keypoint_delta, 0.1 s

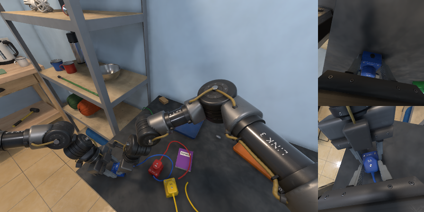R -173 581 267, -49 87 3, 6 0 100, 41. L -204 612 270, 51 86 -3, 7 0 100, 49. Base. Camera 1431, 0 64 77, 100 0 0

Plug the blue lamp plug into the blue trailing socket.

R500500500499501488501501512 L500501500501499522500499480 B500500500
